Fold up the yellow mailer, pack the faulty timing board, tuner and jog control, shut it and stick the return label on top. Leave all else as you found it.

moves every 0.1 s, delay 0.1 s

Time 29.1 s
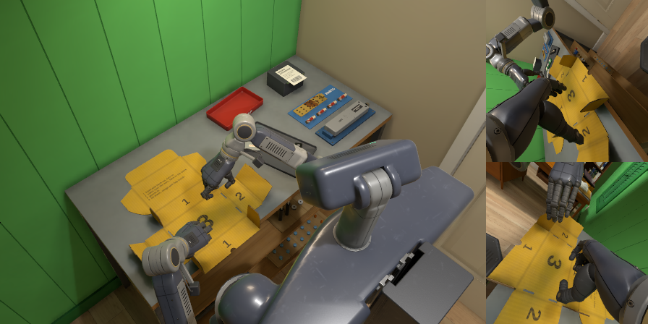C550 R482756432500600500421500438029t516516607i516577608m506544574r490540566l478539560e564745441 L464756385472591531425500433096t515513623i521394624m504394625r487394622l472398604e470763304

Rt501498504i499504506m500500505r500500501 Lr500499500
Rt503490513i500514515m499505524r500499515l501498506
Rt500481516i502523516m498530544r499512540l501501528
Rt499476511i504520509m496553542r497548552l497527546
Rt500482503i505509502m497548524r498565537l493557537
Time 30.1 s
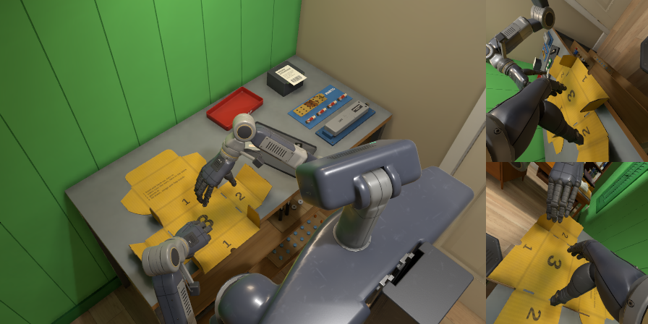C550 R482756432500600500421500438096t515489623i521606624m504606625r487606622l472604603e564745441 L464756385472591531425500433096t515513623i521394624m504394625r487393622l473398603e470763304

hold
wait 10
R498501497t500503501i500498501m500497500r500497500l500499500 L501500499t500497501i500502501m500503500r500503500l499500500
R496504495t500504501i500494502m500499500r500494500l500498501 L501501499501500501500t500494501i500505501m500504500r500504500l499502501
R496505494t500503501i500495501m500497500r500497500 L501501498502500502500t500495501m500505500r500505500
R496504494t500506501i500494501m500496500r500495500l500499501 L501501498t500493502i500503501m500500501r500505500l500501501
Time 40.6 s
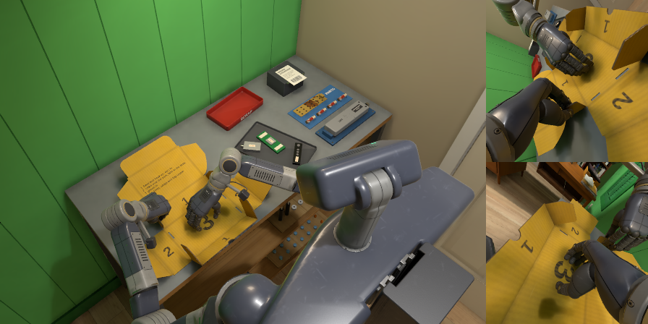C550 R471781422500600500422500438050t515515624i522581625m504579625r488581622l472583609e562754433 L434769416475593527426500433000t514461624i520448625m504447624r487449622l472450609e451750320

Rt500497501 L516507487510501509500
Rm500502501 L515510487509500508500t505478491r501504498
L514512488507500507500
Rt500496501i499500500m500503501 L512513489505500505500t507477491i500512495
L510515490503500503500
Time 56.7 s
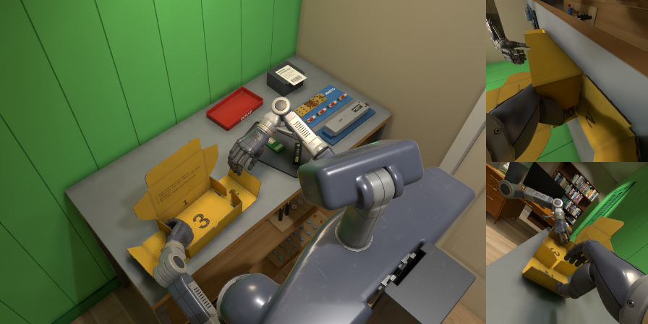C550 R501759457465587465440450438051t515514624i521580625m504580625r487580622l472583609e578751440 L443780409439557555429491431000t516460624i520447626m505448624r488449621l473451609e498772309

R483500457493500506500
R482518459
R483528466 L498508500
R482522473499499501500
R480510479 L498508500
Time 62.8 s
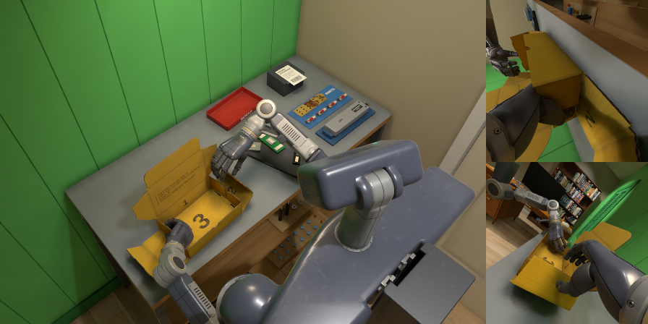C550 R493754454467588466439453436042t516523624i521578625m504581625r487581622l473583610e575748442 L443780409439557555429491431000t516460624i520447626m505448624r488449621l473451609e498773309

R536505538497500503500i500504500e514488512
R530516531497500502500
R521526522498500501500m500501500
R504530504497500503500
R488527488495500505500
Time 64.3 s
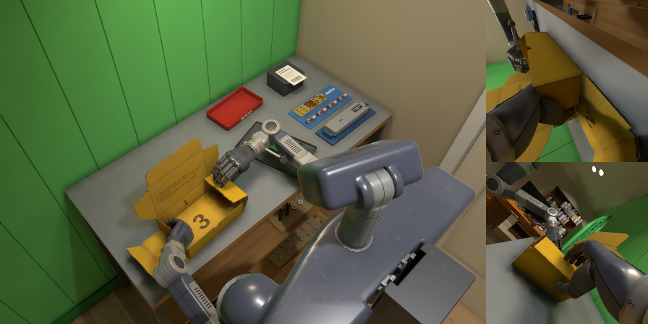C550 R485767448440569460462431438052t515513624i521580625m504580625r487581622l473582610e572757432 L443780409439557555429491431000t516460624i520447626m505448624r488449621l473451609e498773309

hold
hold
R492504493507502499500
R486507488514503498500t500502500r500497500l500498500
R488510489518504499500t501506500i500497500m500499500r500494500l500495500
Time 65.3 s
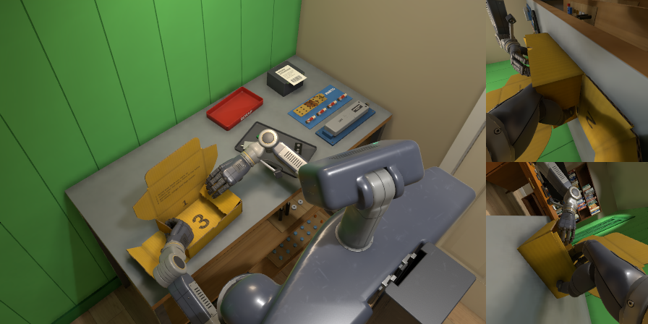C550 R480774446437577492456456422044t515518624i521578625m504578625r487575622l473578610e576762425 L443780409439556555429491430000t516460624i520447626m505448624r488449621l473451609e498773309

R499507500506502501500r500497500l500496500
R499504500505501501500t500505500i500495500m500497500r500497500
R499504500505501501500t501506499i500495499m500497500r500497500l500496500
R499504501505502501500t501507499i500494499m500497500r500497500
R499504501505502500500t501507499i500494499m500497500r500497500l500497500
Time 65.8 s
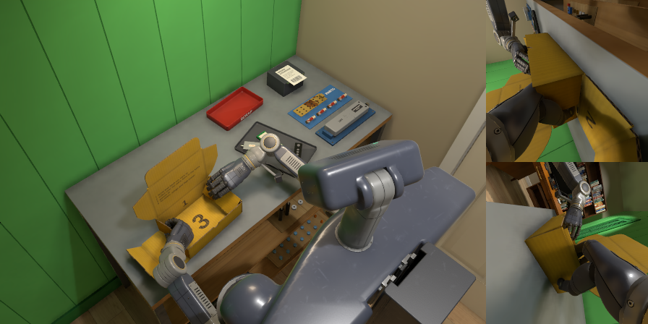C550 R480776447435576503454464419034t515524624i521573625m504573625r487571622l473572610e578764422 L443780409439557555429491430000t516460624i520447626m505448624r488449621l473451609e498773309

R499504500504502500500t501507499i500494500m500497500
R499503500504502500500t501507498i499494499m500497499r500498500l500498500
R499503500504502500500t501509498i499493499m500497499r500498500l500498500
R499502500504502499500t501509499i500493499m500497500r500497500l500497500
R499502500504503499500t501509499i500493499r500498500
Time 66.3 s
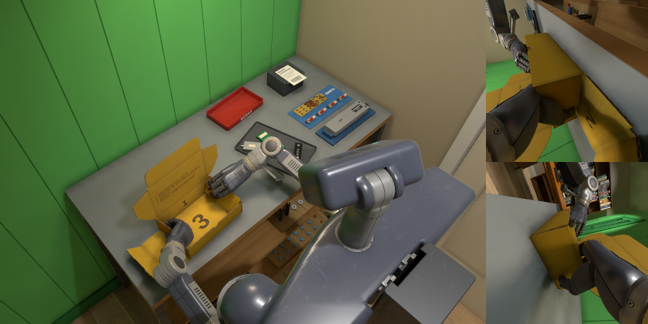C550 R480777448436576512450471418025t515529623i521569625m504569624r487567622l473569610e579765419 L443780409439557555429491430000t516460624i520447626m505448624r488449621l473451609e498773309

R499502500504503499500t501510498i500491498m500497500r500498500
R500503500505503498500t501511497i499489497m500496499r500498500l500498500
R499503500505504497500t502512497i499488497m500496499r500498500l500497500
R498503500506505496500t502513496i500487497m500496499r500498500
R498503500506505496500
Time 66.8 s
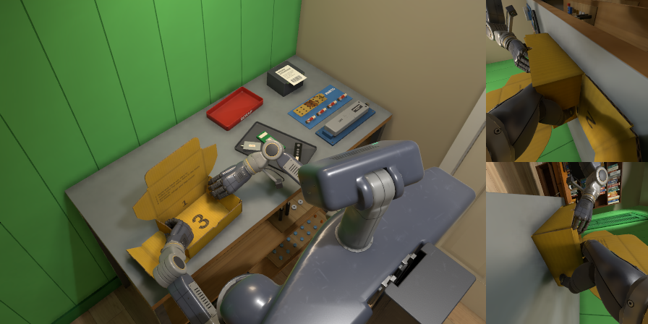C550 R480777448440577523444480420018t514532623i521567624m504565624r487564622l473565610e580767417 L443780409439557555429491430000t516460624i520447626m505448624r488449621l473451609e498773309

R498503500506506496500t503513496r500499500
R498503500506506496500r500499500l500499500
R498503501506506496500i499490498m500498500r500499500
R499503501504504497500
hold
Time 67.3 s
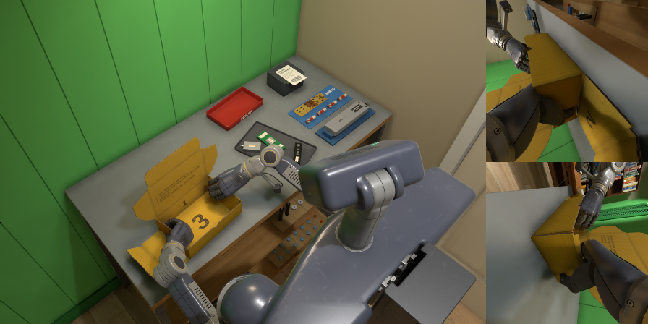C550 R480777448447577535436491424015t515534623i521565624m504563624r487562622l473564610e580768415 L443780409439557555429491430000t516460624i520447626m505448624r488449621l473451609e498773309

Rt502513496i499489497m500497499r500498500l500498500
hold
hold
hold
R499505501502500501500
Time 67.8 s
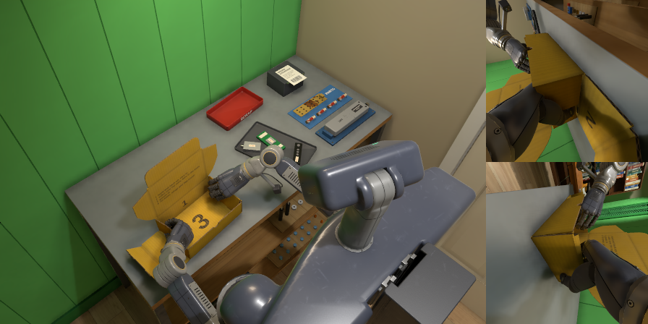C550 R480778448448577536436492424014t514534623i521564624m504563624r487561622l473562610e580768414 L443780409439557555429491430000t516460624i520447626m505448624r488449621l473451609e498773309

R499508501503500502500
R500510501503500503500
R499512501503500502500
R499513500503500502500t505512497m500497500
R499514500502500502500
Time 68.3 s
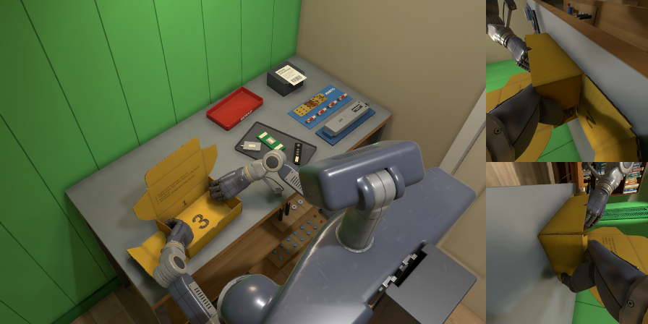C550 R480779449443572540436493423011t513536622i520562624m504562623r487560622l473562610e581769411 L443780409439556555429491430000t516460624i520447626m505448624r488449621l473451609e498772309

R499516500502500502500t504513496i500493499m500499500r500499500
R499519500503499502500
hold
hold
Ri500498499
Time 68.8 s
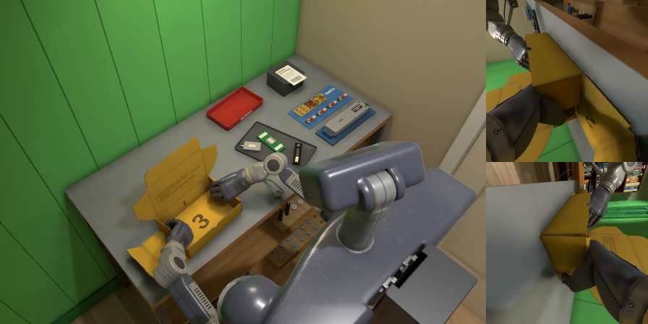C550 R480780449444571543434493425007t512537622i520557623m504560624r487560622l473562610e582770408 L443780409438557555429491430000t516460624i520447626m505448624r488449621l473451609e498772309

R498517499502497503500
R498517499
hold
hold
R499518499503496504500
R499520499
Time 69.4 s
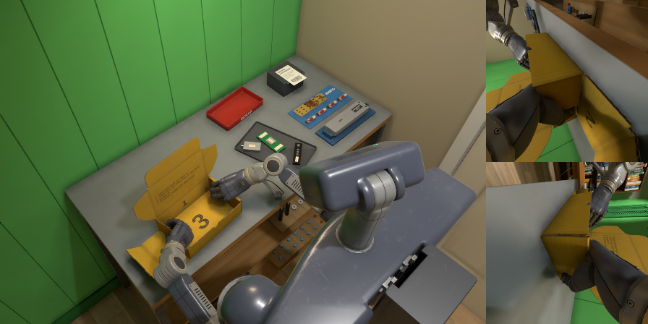C550 R480780449444570544434493425007t512537622i521557623m504560624r487560622l473562610e582770407 L443780409438557555429491430000t516460624i520447626m505448624r488449621l473451609e498772309

hold
hold
hold
hold
hold
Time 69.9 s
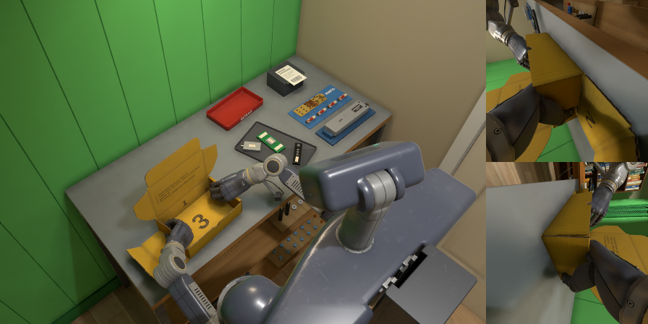C550 R480780449444571544433494426007t511537622i521557623m504560624r487560622l473562610e582770407 L443780409438557555429491430000t516460624i520447626m505448624r488449621l473451609e498772309

hold
hold
hold
hold
hold
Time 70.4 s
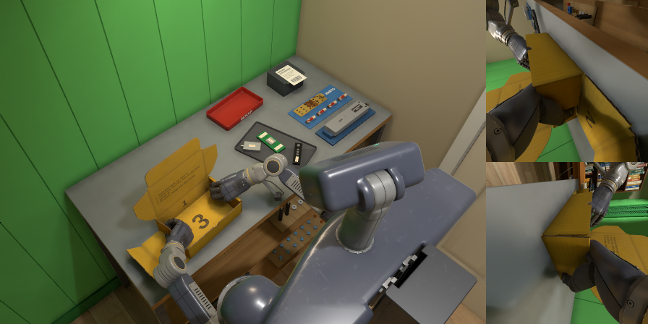C550 R480780449444570544433494426007t511537622i521557623m504560624r487560622l473562610e582770407 L443780409438557555429491430000t516460624i520447626m505448624r488449621l473451609e498772309

R498516499503498502500 L498507501t501484494i500511496m500502499
R498513499504499500500 L498506501t500494498i500504499m500501500
R497511498504500500500t505514496i500496499m500498500r500498500l500498500 L499503502t500501500i500499500m500499500r500499500l500499500
R497508498504501499500 L498500501504503502500t500502500i499498500m500498500r500498500l500498500
R497505497504502498500i500494499m500498500r500497499l500498500 L498493500501502496500t500503500i499497500m500496500r500496500l500496500e482496492
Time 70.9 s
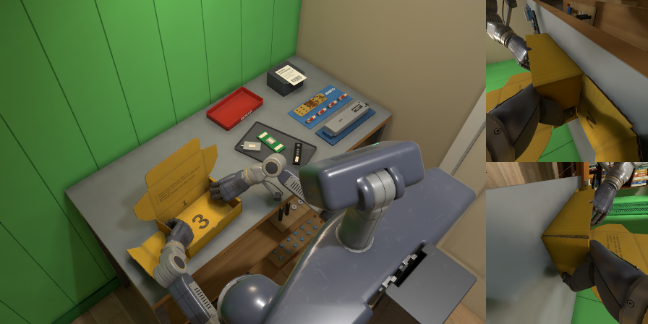C550 R481780449449572548431499428005t511539622i521558624m504560624r487560622l473561610e582770408 L443779409439556556428491431001t517462624i520445626m505447624r488448620l473450608e498773309

R496503497503503498500t505513495m500497499r501496499l499498500 L499486500496501490500t499503500i500496500m500495500r500495500l499495500
R497503498502502499500t505514495i500494498 L501483500493501486500t499507500i500492499m500492500r500491501l499489500
Rt505515495i500494498l500498500 L502482500492500485500t499506500r500492501l500489501
L502481499491500485500i501496500m500495501r500494501l500491501
R501503499500500500500 L502481499491500484500t499502500r500497500l500494500
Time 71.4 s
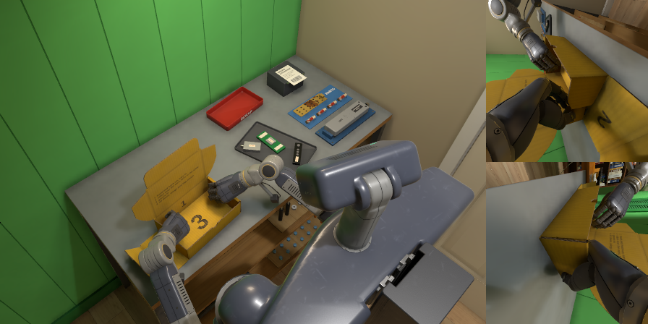C550 R480780449452571551429503430005t512538622i521557624m504559624r488558622l473558610e581770407 L443771408456577547427499432017t516470624i520437625m505438625r488438621l472437609e472765307

L501483499492500484500i501500500r500498500l500497500
R500503499i499493498r500497499 L500485498493500484500t500502500i500498500m500498500r500497500l500497500
L500487495494501483500
L499488493495502482500t500503500i500497500m500496500r500497500l500497500
L498490492497502482500t500503500i500497500r500497500l500497500
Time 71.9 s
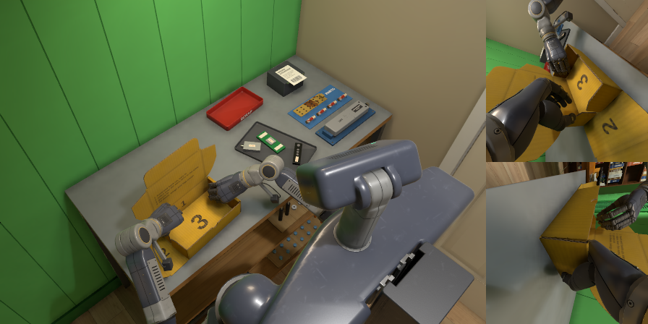C550 R480780449452571552429503430005t512538622i521557624m504559624r488558622l473558610e581770407 L444764407480591536428511432021t515472624i521435626m504435625r488434622l472433609e459757311

L498493491499502482500t500503500i500497500m500497500r500497500l500497500
L497495489500502483500t500504500i500496500m500496500r500496500l500496500
L497497488501503484500
L497498488501503484500t500505500i500495500m500495500r500495500l500495500
L497498488501502484500t500503500i500497500r500497500l500497500
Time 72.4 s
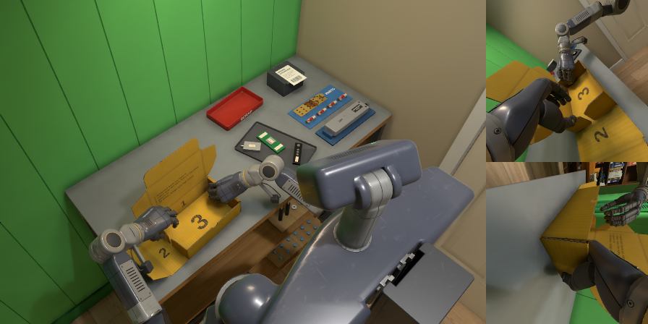C550 R480780449452571552429503430005t512538623i521557624m504559624r488558622l473558610e581770407 L444761401515592535433536435033t515477624i521429626m504429625r488428622l472426609e455755312

L498498488501502484500t500505500i500495500m500495500r500495500l500495500
L498498489501502485500t500504500
L499499494501502491500e498498499
L500500498e498498498
L501500499500500500500
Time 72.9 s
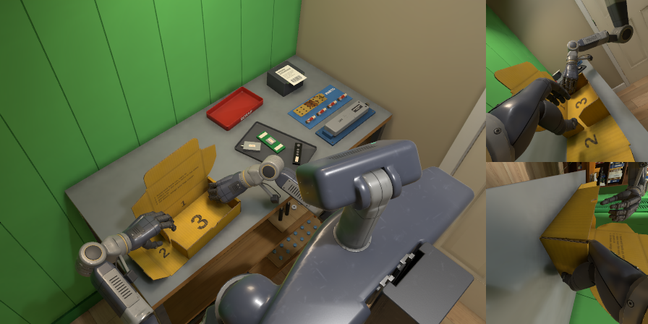C550 R480780449452571552429503430005t512538623i521557624m504559624r488558622l473558610e581770407 L443760397535586536440550438043t515482624i521424626m504424625r488423622l472422609e455754312

L501500500
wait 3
L502500499
hold
hold
Rt504516494m500498500r500498499
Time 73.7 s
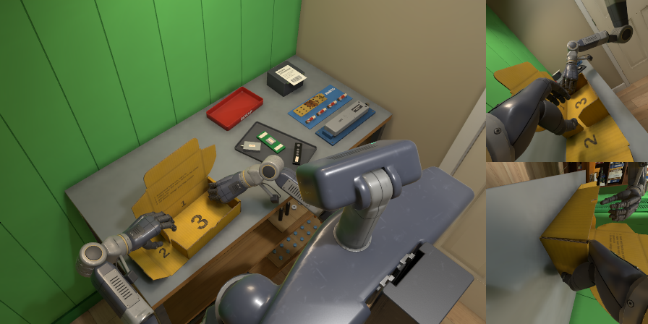C550 R480780449452571552429503430005t512538623i521557624m504559624r488558622l473558610e581770407 L444760396535587536440550438043t515482624i521424626m504424625r488423622l472422609e455755312

L501500500
L493501494499500501500t500502500i500499500m500499500r500499500l500498500
L478501484496499503500
L467500476495499504500t500503500i500497500m500497500r500497500l500497500
L465501473495499505500i500498500r500498500
L469506476495499505500t500502500i500498500r500498500l500498500
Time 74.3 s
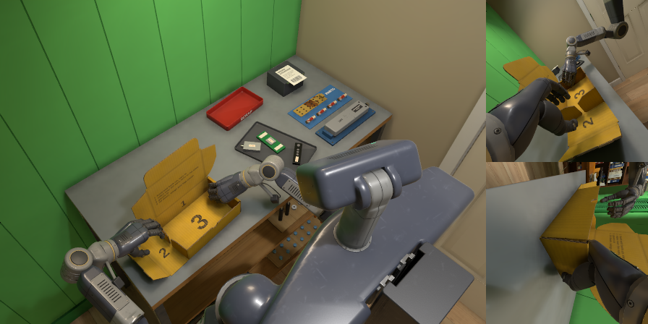C550 R480780449452571552429503430005t512538622i521557624m504559624r487558622l473558610e581770407 L431761388529590531438543434048t515485624i521421626m504421625r488421622l472419609e451750309

L476515481496499504500e491489493
L485523489497500502500
L495529496
L505528505500500500500
L513522513502500499500
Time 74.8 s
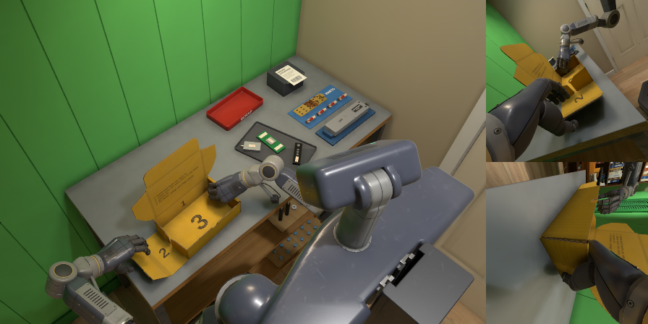C550 R480780449452571552429503430005t512538622i521557624m504559624r487558622l473558610e581770407 L424773383527592527437538432050t515486624i521421626m504421625r487420622l472418609e450749308

L517513517503500498500
L516506516504500497500
L514498514
L511490512
L510484510
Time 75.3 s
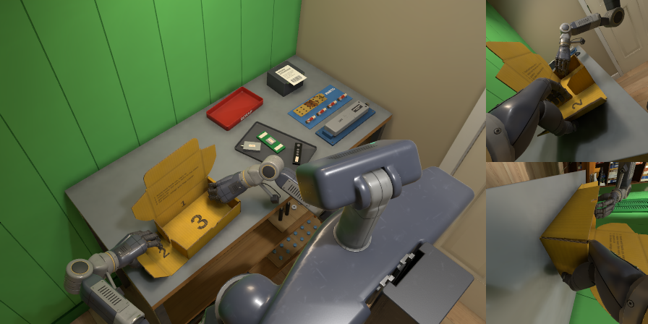C550 R480780449452571552429503430005t512538622i521557624m504559624r487558622l473558610e581770407 L432775391530590531438543434051t515487624i521421626m504421625r487420622l472418609e454753311

L510480509t501499500
L511478510e496497501
L513478512t501496500e495496502
Rt503516494i500493497r500499500 L514480515499500501500
L517482518498500501500t501494500
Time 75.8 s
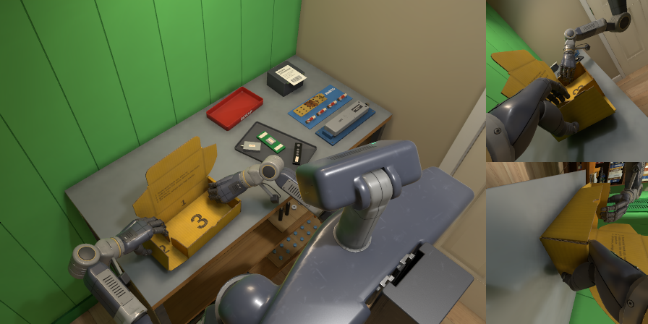C550 R480780449452571552429503430005t512538623i521557624m504558624r487558622l473558610e581770407 L438764397529591531438542434054t515490624i521421626m504421625r487420622l472418609e452751313

L519485519499500501500t500493500
L519489520t500493500
L508489508501500499500t500493500
L490488488503500497500
L474488471505499496500
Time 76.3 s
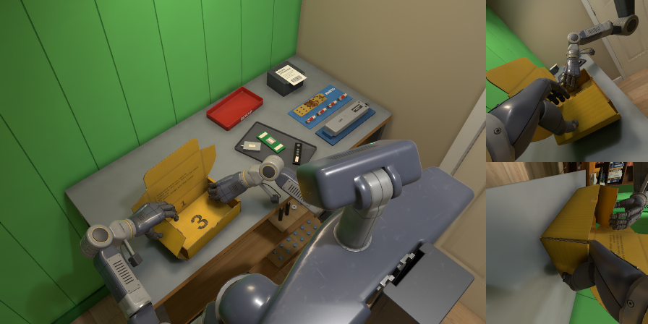C550 R480780449452571552429503430005t511538622i521557624m504559624r487559622l473558610e581770407 L442757401530590531438543434048t515484625i521421626m504421625r487420622l472418609e451750315

L466490462505500496500e493492484
L464495459504500497500t500500499e491489484
L464501459503500497500t500503500e492488487
Re502498504 L468511464502500497500t500504500e493490491
L474522471502500498500
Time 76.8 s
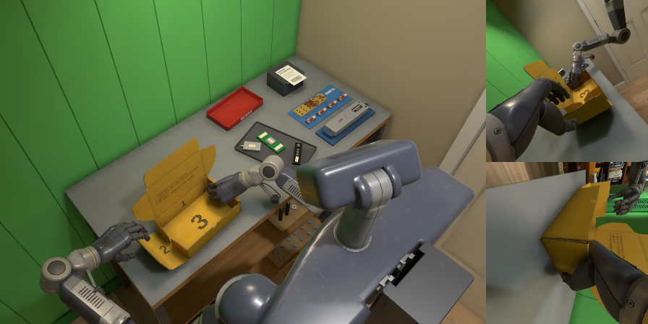C550 R480780449452571552429503430005t511538622i521557624m504559624r487559622l473558610e582770407 L423756381535586538442552437048t515484624i521421626m504421625r487420622l472418609e447746308

L487529485503500498500t500502500
L504529503504500496500
L517523517507500495500
L522512524509500495500
L523502525510501497500
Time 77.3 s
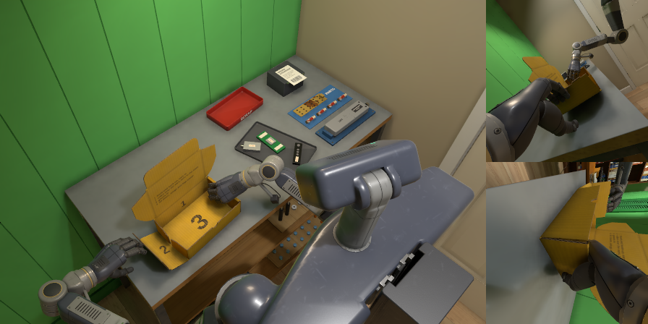C550 R480780449452571552429503430005t511538622i521557624m504559624r487559622l473558610e582770408 L425769384542578547446563444050t515486624i521421626m504421625r487420622l472418609e452751310

L523496526510501499500
L523494526510500501500m499499500e511511506
L523495526509500504500m500499500
L522498526508500506500i500499500
L521501525507500506500
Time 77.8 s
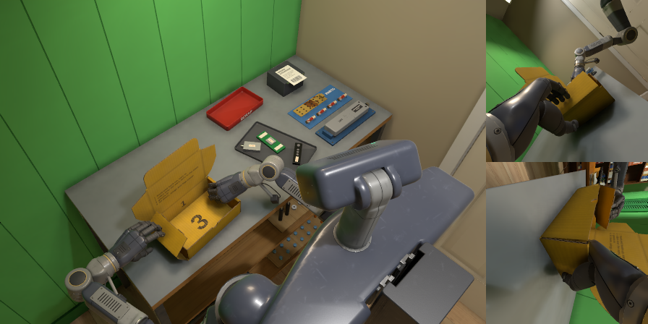C550 R480780449452571552429503430005t511538622i521557624m504559624r487559622l473558610e582770408 L437766398540570559443570456051t515486624i521421626m504420625r487420622l472418609e459757314

L516502519505500505500
L508501509
Li500500499
hold
hold
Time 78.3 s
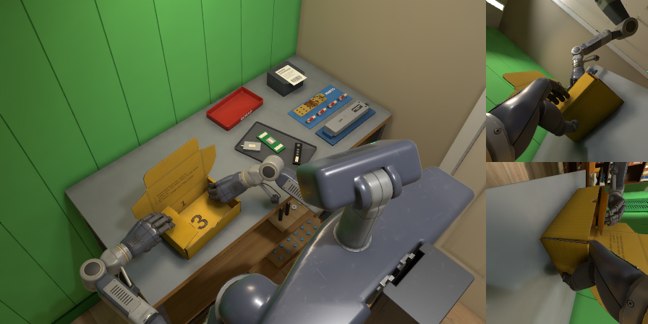C550 R480780449452571552429503430005t511538622i521557624m504559624r487559622l473558610e582770408 L441767403537569563440569459051t515486624i521420625m504420625r487420622l472418609e461759315

hold
L506504507498498507500
L511507514497496514500t500499500i500500501l500501500
Rt505517494m501497499 L510510512497495518500i500502501m500501500
L505513507498495518500t500497500i500500501m500503500r500502500l500503500
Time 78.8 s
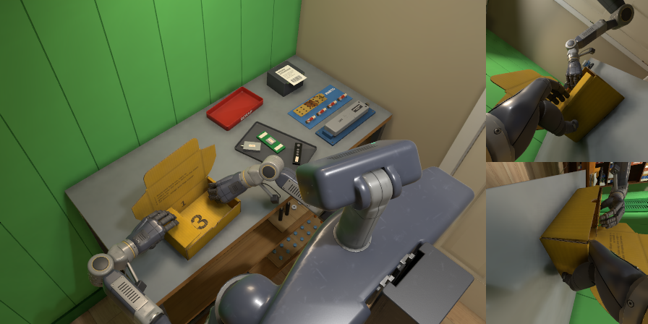C550 R480780449452571552429503430005t511538622i521557624m504559625r487559622l473558610e582770408 L443770407522576562431557454051t515486624i521419625m504420625r487420622l472418609e464761315

L501512503500496515500t500495500i500503500m500501500r500505500l500505500
L499509500501497511500t500493500i500504500m500501500l500504500
L499507500501498509500t500493499i500506499m500501499r500504500l500503500e505503495
L499506501501498508500m500502499r500503500l500503500
L499505500501498506500t500496500i500506500m500503500r500503500l500503500
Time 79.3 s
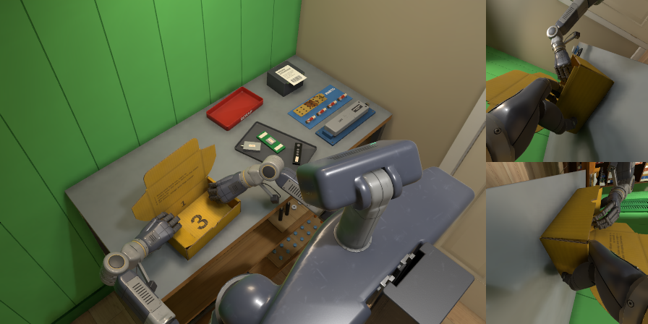C550 R480780449452571552429503430005t512538623i521558624m505559625r487559622l473558610e582770408 L442775408503578563424543451042t515479624i521421625m504422625r488425622l472423609e468764313

L499504500501498505500t500497500
L499504500501499505500t500496499i500506500m500503500r500502500l500502500
L499503500500499505500t500493499i500507499m500504500r500503500l500503500
L499503499500498505500t500493499i500507499
L499503499501498505500t501492499i500507499m500503500r500502500l500502500
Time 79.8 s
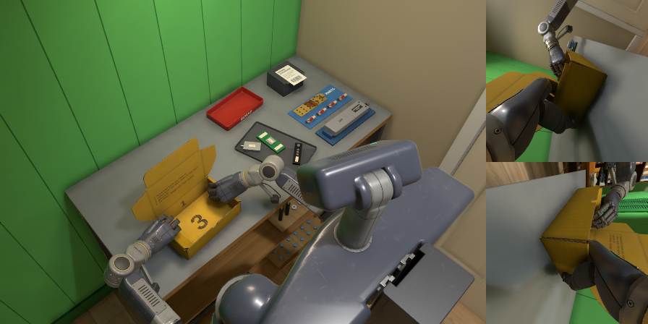C550 R480780449452571552429503430005t512538623i521558624m505559625r487559622l473558610e582770408 L441776408492576564422535449031t515473623i521427625m504428625r488430622l472428609e472765311

L500503500500498504500t501492498i500508499m500503499r500502500l500502500
L500502500499497504500t501492498i499508499m500504499r500503500l500503500
L500501500499497504500t501492499i499508499l500503500
L499501500499497504500t502491498i499508499m500503500r500502500
L499501500499497504500t502490498i500510498m500503500r500502500l500502500
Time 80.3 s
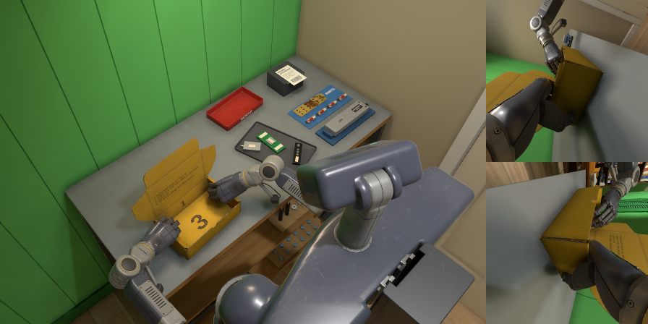C550 R480780449452571552429503430005t512538623i521558624m505559625r487559622l473558610e582770408 L440777407483576563422528445022t515468623i521430625m504432624r488433622l472432609e475767310

L499502499498497505500t502489497i500511498m500504500r500502500l500502500
L499502500497496505500t502488496i500512497m500505499r500502500l500502500
L500502500496495505500i499513497r500502500l500502500
L500502500495495506500t502488497m500504499r500502500l500502500
L499502501495494506500
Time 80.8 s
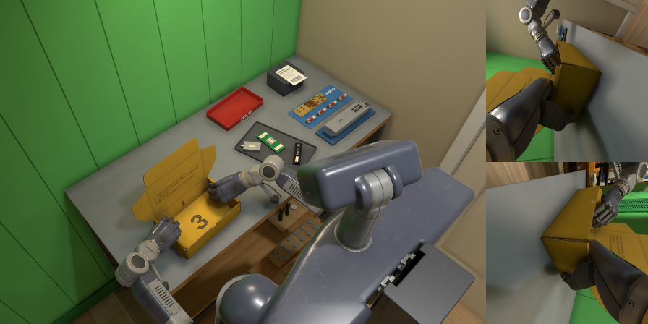C550 R480780449452571552429503430005t512539623i521558624m505559625r487559622l473558610e582770408 L440778407472577557424518438016t514465622i521433625m504435624r488437621l473435609e478768310

L499502501496494506500t503488497i500510498m500504499r500501500l500502500
L499503500496494506500i500510498m500504499r500502500
L499502500497496504500t504487496i500510498m500504499l500502500
L499502500i500510498m500505499r500502500
hold
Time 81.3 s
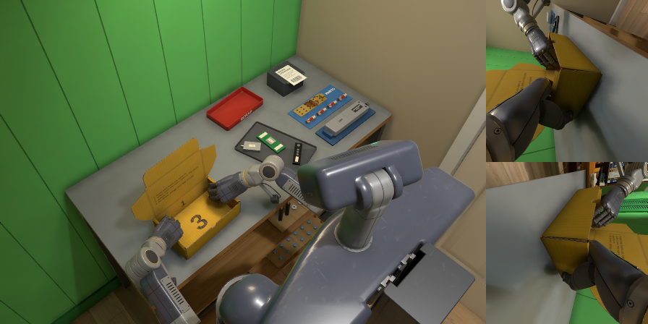C550 R480780449452571552429503430005t512539623i521558624m505559625r487559622l473558610e582770408 L440778407462577551427508432013t514464623i521436625m504437624r488439622l473437609e480769310

hold
hold
hold
L499505500501500502500
L499508499502500503500
L499510499502499503500t505486495i499509497m500504499r500502500l500502500
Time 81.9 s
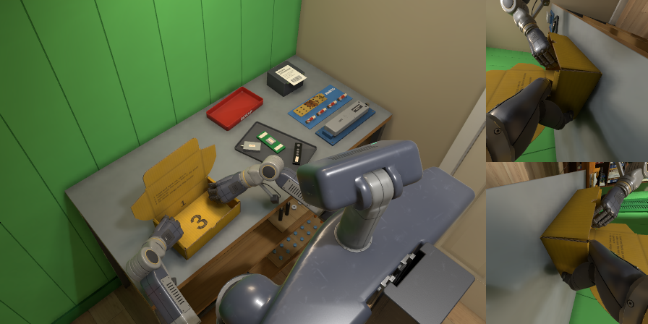C550 R480780449452571552429503430005t512539623i521558624m505559625r487559622l473558610e582770408 L440778407460576552427508432011t514464623i521437625m504438624r488439622l473437609e482769310

L499512500502499503500
L500513500502500503500t506488496m500504499r500504499
Rm500496498l501499499 L500514500502501503500t503487496m500503500
L500516500502501503500
L500519500503501503500i500505499
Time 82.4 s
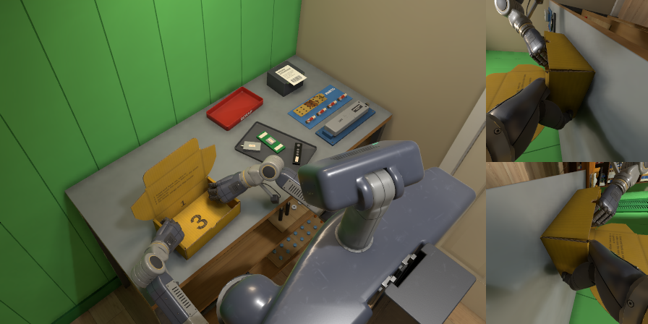C550 R480780449452571552429503430005t512539623i521558624m504559625r487559622l473558609e582770408 L439779407456571554428508431006t513462622i520441623m504440624r487441622l473439609e487771310

L500519500503502503500
Rt504516493l501500500
hold
hold
Rl499501500 L500507501500503500500t503494498i500502500r500501500
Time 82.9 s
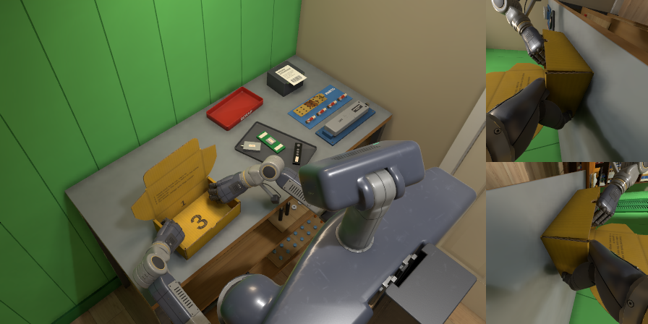C550 R480780449452571552429503430005t512539622i521558624m504559624r487559622l474559609e582770408 L439780407455572553429507430005t511462622i521442623m504441624r487441622l473439609e488771310

L499498501497503496500t501500500i500501500m500501500r501500500
L499495502499503496500t500502500i500499500m500498500r500498500l500498500
L499494501501502498500t500503500i500497500m500497500r500497500l500497500
L501494500500501499500t500503500i500496500m500495500r499496500l500495500e493496497
L502490499499500498500t500499500i500500499m500501500r500501500l500501500
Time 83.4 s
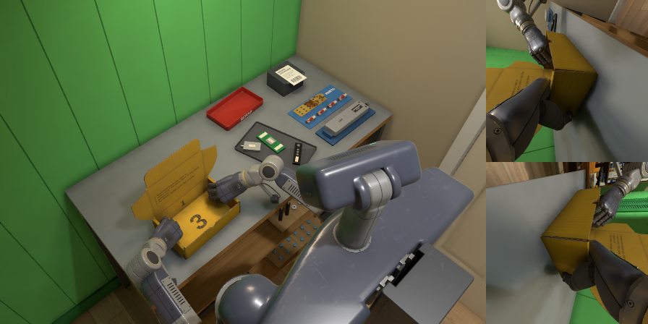C550 R479780449452571552429503430005t512539622i521558624m504559624r487559622l473560609e582770408 L439779407461577550428508431011t511465622i521440624m504439624r487439622l473437609e480769310

L502474498495500495500t501506501i500495501m500495501r500492500l500492500
L503455496492499490500t502507501i500495501m500495501
L506447496492495487500t502509502i500493502m500493501l500492500
L507448496493490485500t502506501r500497500
L507454497495485485500i500497500
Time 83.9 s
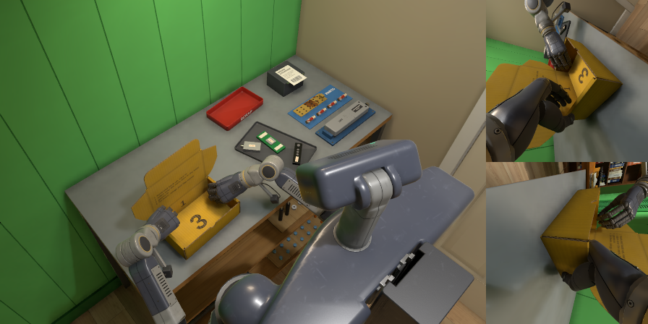C550 R479780449452571552429503430005t512539622i521558624m504559624r487559622l473560609e582770408 L441760405472587539433511427026t513473624i521433625m504432625r487430622l473428609e462759314

L507460498497481485500t501502500i500498500m500499500
L507463498498480485500e482486508
L506463498498480486500e481484508
L506464499498480486500e481482511
L506464498498479485500
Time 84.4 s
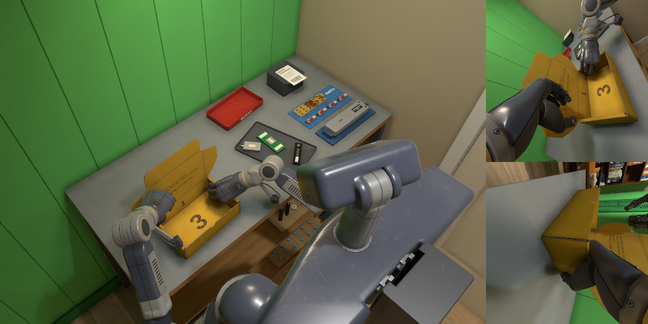C550 R479780449452571552429503430005t512539622i521558624m504559624r487559622l473560609e582770408 L445738404485595526467520408031t515476624i521430625m504430625r487429622l473427609e451751319

L507464498498479485500
L506464499498479486500
L505466501498480486500
L504469505498480486500t501499500i500501500r500501500l500501500
L501474513498479486500m500501500
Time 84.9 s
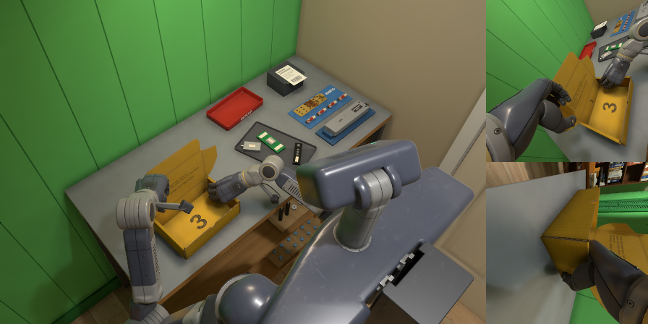C550 R479780449452571552429503430005t512539622i521558624m504559624r487559622l473560609e582770408 L448721403501598521505521402031t515476624i521430625m504430625r487429622l473427609e444741326

L499479521498479486500m499500500r500502500l500502500
L495485531498480486500t500495499i500502499m500501499
L492491540498479487500t500498500i500502500m500502500r500502500l500502500
L490495546498479487500t500496500i500502500m500501500e501479529
L490496545499481488500t501490498i500505499m500503500
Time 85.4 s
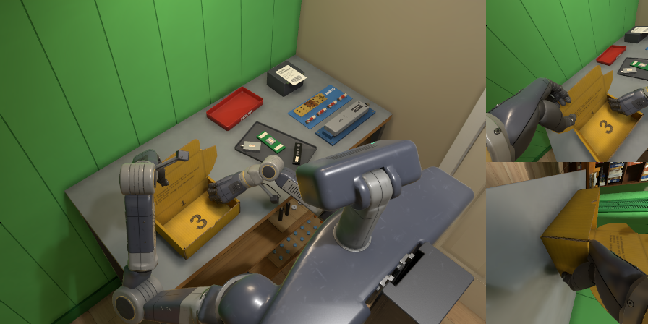C550 R479780449452571552429503430005t512539622i521558624m504559624r487559622l473560609e582770408 L446711417519596520546509412025t515473624i521432625m504431625r487432622l473429609e440728340

L494498528500488493500t500499500i500501500m500501500
L499500509500495498500t499504501i500499501
L500500500
hold
L501501500t500498500i500502500m500503500r500503500l500503500
